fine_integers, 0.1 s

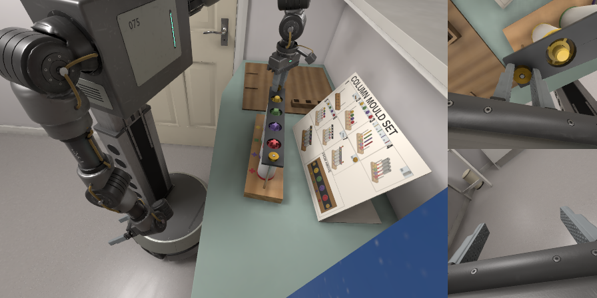R 16 -327 587, -71 -60 -37, -47 79 -39, 110. L 438 260 1052, 0 0 -100, -45 -89 0, 26. Base. Camera 541 -473 1487, -26 62 -74, 91 42 2
1564,-32671,58702,2748,-20008,7355,11000,43763,25983,105234,-30552,7250,-5,2550,0,0,0

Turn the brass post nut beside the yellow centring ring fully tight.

1543,-32657,58709,2746,-20010,7357,11000,43683,26024,105321,-30013,9233,-5,1694,-20,0,3
